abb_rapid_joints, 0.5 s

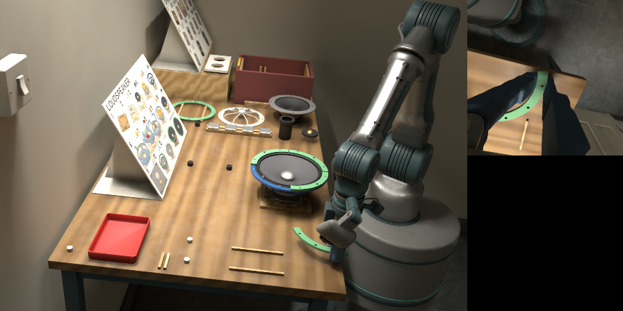R joints -80 11 123 0 47 60, 103 404 32, -1 -1 -100, -33 94 -1, 16. Torso joints 15. Base. Camera -15 1319 762, 35 -80 -49, -90 -44 8
MoveAbsJ [-79.7,10.7,123.2,0.3,46.6,60.1], vmax, fine, tool0;
g_MoveTo 15.7;
Set_torso [15.0];
Set_base [0.0,0.0,0.0];

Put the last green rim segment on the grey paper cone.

MoveAbsJ [-70.4,2.6,119.4,0.1,58.5,56.7], vmax, fine, tool0;
g_MoveTo 12.1;
